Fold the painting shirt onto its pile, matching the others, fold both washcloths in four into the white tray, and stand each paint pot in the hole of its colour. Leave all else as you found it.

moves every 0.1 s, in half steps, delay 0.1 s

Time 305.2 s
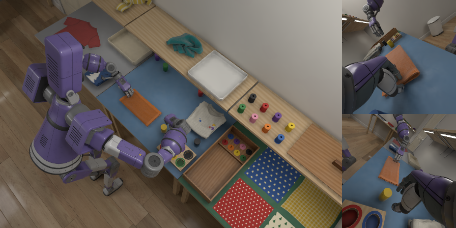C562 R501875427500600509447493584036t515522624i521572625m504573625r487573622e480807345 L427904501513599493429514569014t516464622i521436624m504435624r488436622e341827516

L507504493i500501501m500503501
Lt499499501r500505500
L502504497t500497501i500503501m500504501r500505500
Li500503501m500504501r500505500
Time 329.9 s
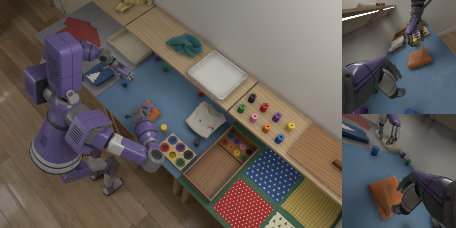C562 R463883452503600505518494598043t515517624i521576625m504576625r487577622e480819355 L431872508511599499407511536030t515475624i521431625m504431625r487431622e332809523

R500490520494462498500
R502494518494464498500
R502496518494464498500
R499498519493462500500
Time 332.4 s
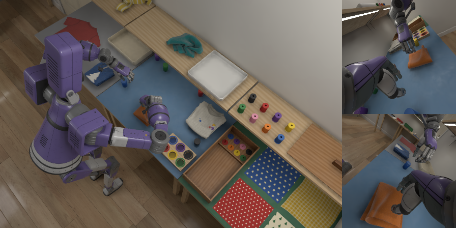C562 R464884462503600499439503579043t515517624i521576625m504576625r487577622e487812376 L431872508511599499407511536030t515475624i521431625m504431625r487431622e332808523

R507528483505494506500
R502526484505494506500
R499526487505496506500
R494528488504498505500
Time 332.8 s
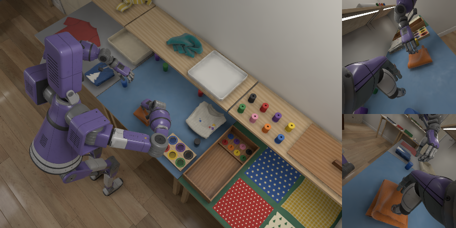C562 R465890459498600503436496576043t515517624i521576625m504576625r487577622e485817372 L431872508511599499407511536030t515475624i521431625m504431625r487431622e332808523

R491528489
R488528489
R488526486
R484522484
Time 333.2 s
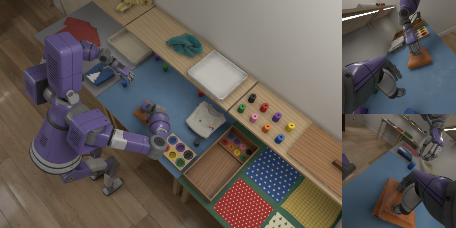C562 R463895457496600504436495576043t515517624i521576625m504576625r487577622e484819371 L431872508511599499407511536030t515475624i521431625m504431625r487431622e332808523

R483518483
R480516480e500498490
R480512480
R483508483
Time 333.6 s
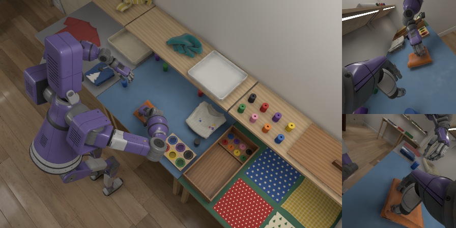C562 R459899453497600504436495576043t515517624i521576625m504576625r487577622e484820369 L431872508511599499407511536030t515475624i521431625m504431625r487431622e332808523

R485504487
R493502493
hold
hold
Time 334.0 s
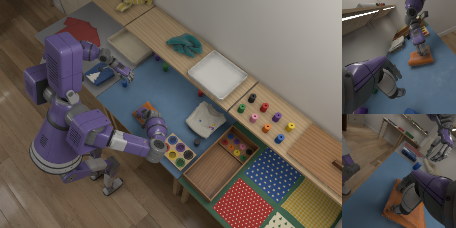C562 R457900451497600504436495576043t515517624i521576625m504576625r487577622e483820367 L431872508511599499407511536030t515475624i521431625m504431625r487431622e332808523

hold
R499484502
R498468503
R497456508498500499500
R494454515497500498500
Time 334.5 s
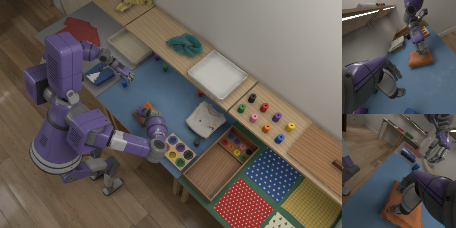C562 R457895451497600504436495576043t515517624i521576625m504576625r487577622e484818366 L431872508511599499407511536030t515475624i521431625m504431625r487431622e332808523

R492458536493500495500
R489466556490498493500
R490480566490498493500
R488492565491498491500e501496582
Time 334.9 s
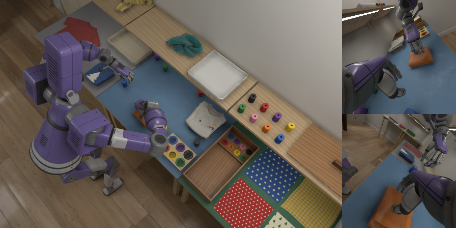C562 R455888459500600499435501576043t515517624i521576625m504576625r487577622e486816373 L431872508511599499407511536030t515475624i521431625m504431625r487431622e332808523

R485502566490498490500
R485510563490496490500
R486516551491496491500
R489514539495496494500
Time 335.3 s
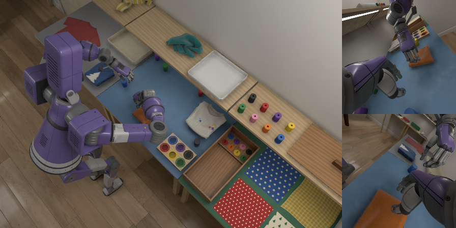C562 R452889472506599491434511574043t515517624i521576625m504576625r487577622e485816390 L431872508511599499407511536030t515475624i521431625m504431625r487431622e332808523

R495508521
R497504508
hold
hold
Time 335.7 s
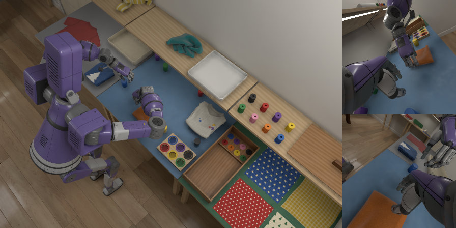C562 R452890476509599489433514573043t515517624i521576625m504576625r487577622e483817397 L431872508511599499407511536030t515475624i521431625m504431625r487431622e332808523

hold
hold
R500500500498500499500
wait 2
R500506497
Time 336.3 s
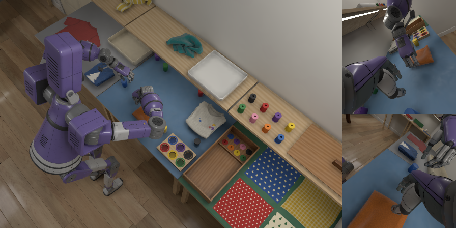C562 R451890476509599489433514573043t515517624i521576625m504576625r487577622e483817397 L431872508511599499407511536030t515475624i521431625m504431625r487431622e332808523

R497512498
R495522497498498499500
R494526498498498496500
R495530497498498496500
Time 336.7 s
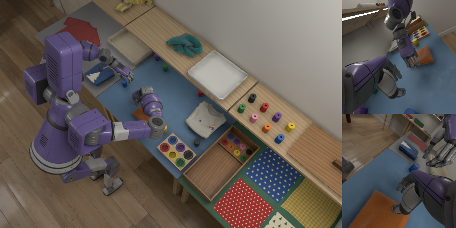C562 R451892475509599489433515573043t515517624i521576625m504576625r487577622e482818397 L431872508511599499407511536030t515475624i521431625m504431625r487431622e332808523

R495530497
R500530497498498499500
R500528500
R500524500
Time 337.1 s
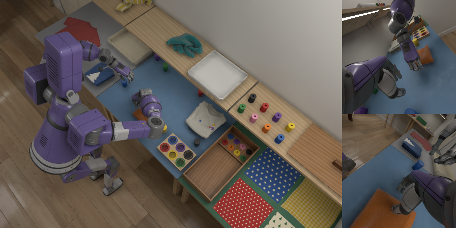C562 R450898475511599488432517572043t515517624i521576625m504576625r487577622e481821399 L431872508511599499407511536030t515475624i521431625m504431625r487431622e332808523

R498518499
R500510500
hold
hold
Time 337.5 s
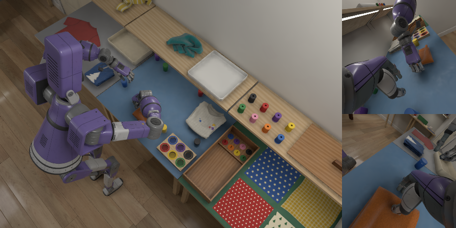C562 R450902475512599487432517571043t515518624i521576625m504576625r487577622e480823399 L431872508511599499407511536030t515475624i521431625m504431625r487431622e332808523

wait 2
R501500498t500502500m500499500r500495500
R504500498t500507500i500497500m500498500r500494500
R505500496t500505500i500496500m500495500r500496500
R505500496t500504500i500498500m500499500r500497500
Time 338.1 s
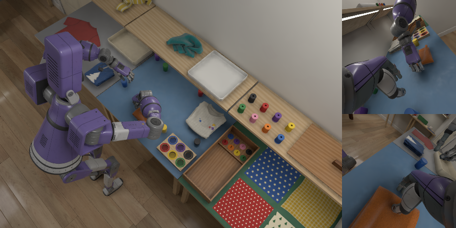C562 R451902474512598487432517571039t515521624i521575625m504575625r487572622e480823399 L431872508511599499407511536030t515475624i521431625m504431625r487431622e332808523

R503500495t500501500i500499500m500498500r500497500e504492498
R503500495t500504500i500496500m500495500r500495500
R505500496m500495500
R503502495t500504500i500496500m500495500r500495500
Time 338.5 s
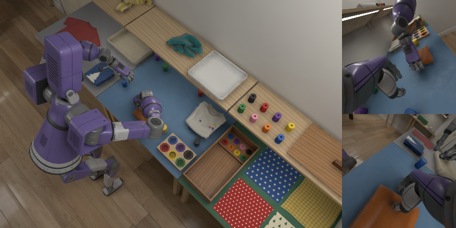C562 R451902473512599487432517571031t515524624i521571625m504570625r487568622e481822398 L431872508511599499407511536030t515475624i521431625m504431625r487431622e332808523

R503500495t500504500i500496500m500495500
R503500495i500496500m500495500r500495500
R505500496t500504500i500496500m500495500
R505500496t500504500i500496500m500495500r500495500
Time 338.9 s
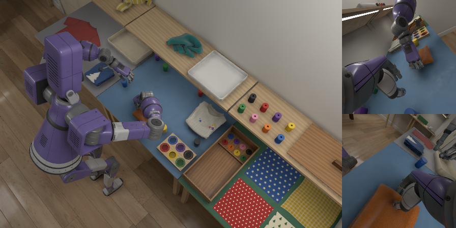C562 R452902473512599487432517571022t515529624i521566625m504564625r487563622e481822398 L431872508511599499407511536030t515475624i521431625m504431625r487431622e332808523

R506500495i500496500m500495500r500494500
R505500493t500503500i500496500m500495500r500494500
Rt500504500i500496500m500494500r500494500
R501502498t500504500i500495500m500494500r500494500
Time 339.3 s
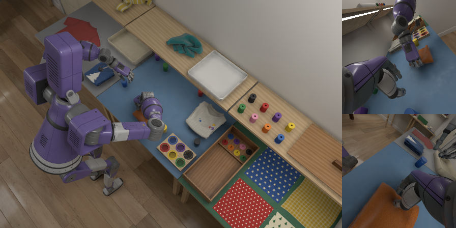C562 R453902472512599487432517571013t515532624i521561625m504558626r487556622e481821396 L431872508511599499407511536030t515475624i521431625m504431625r487431622e332808523

Rt500505500i500495500m500494499r500494499
Rt500506500i500495500m500493499r500494499
Rt500507499i500494499m500493499r500494500
Rt500503499i500493499m500493499
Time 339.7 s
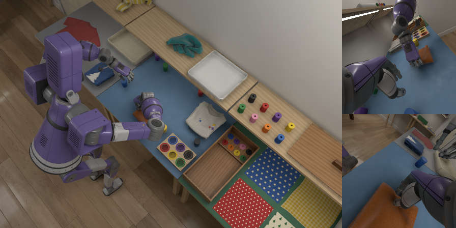C562 R453902472512599487432517571008t515533625i521558626m503554626r487550621e481821396 L431872508511599499407511536030t515475624i521431625m504431625r487431622e332808523

Ri500493499m501495499
Ri499493500m501498499
Ri499493499
Ri499493498
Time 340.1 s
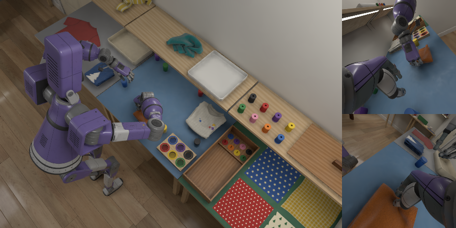C562 R453902472512599487432517571007t515531625i521554626m504552627r487547622e481821396 L431872508511599499407511536030t515475624i521431625m504431625r487431622e332808523

Rt500510498i500495498m500496498
Rt501516496i499493497m500494498
Rt502522494i499490496m500493497
Rt501521493i499489495
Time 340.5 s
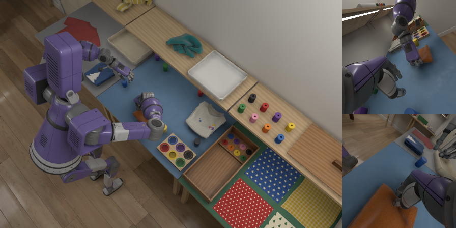C562 R453902471512598487432517571004t515533625i521553626m504551627r487547622e481821396 L431872508511599499407511536030t515475624i521431625m504431625r487431622e332808523

R500500500i499488495m501492496
R501492498t502521493
R505482496502502501500
R509466491503504502500i499488496
R511454488504504505500
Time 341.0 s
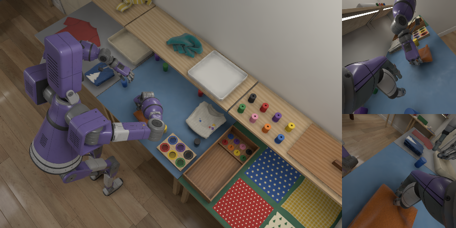C562 R454900471511599488432517572004t515534625i521553626m504551627r487547622e482821395 L431872508511599499407511536030t515475624i521431625m504431625r487431622e332808523

R515446486505504506500
R518446486507506505500
R520448485508510506500
R522450483507510507500
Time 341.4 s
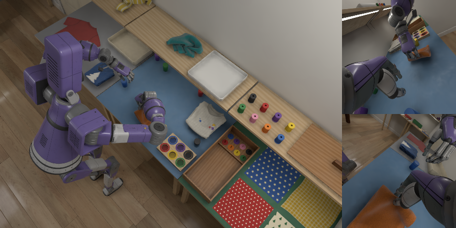C562 R456890468508599491435512575003t515533625i522552626m504551627r487547622e485816388 L431872508511599499407511536030t515475624i521431625m504431625r487431622e332808523

R526448484507510507500e512472459
R525446486507510507500
R523446489507514505500
R520446490507522505500
